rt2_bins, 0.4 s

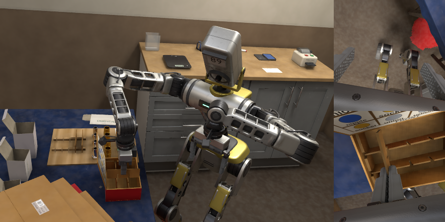R 475 -147 109, 0 0 -100, -68 -73 0, 2. L 376 147 263, 0 0 -100, 0 -100 0, 110. Base. Camera 1248 521 995, -72 -47 -50, -59 80 11

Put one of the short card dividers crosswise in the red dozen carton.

0 128 128 115 128 128 128 255 128 128 128 128 128 128 0 128 128 128
